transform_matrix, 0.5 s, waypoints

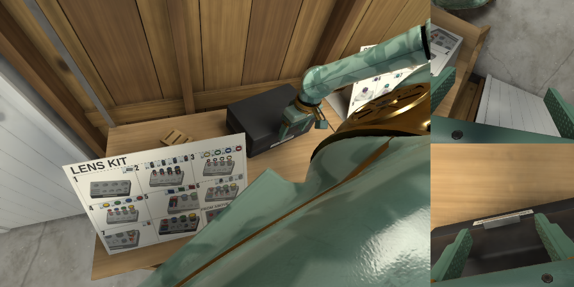R 230 -529 912, 0 0 -100, 27 96 0, 78. L 362 268 1127, 0 1 -100, 30 95 1, 110. Base. Head -42 55. Camera 95 -48 1442, 43 -38 -82, -67 -74 0
right matrix: -0.963 0.269 0.005 0.230 0.269 0.963 -0.005 -0.529 -0.006 -0.003 -1.000 0.912; gripper: 0.078
left matrix: -0.955 0.298 -0.005 0.362 0.298 0.955 0.007 0.268 0.007 0.006 -1.000 1.127; gripper: 0.110
base: 0.000 0.000 0.000
head: -0.734 0.959

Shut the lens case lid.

right matrix: -0.971 0.238 -0.014 0.265 0.238 0.971 0.000 -0.542 0.014 -0.004 -1.000 0.999
left matrix: -0.955 0.298 -0.005 0.363 0.298 0.955 0.007 0.268 0.007 0.005 -1.000 1.127
head: -0.732 0.958
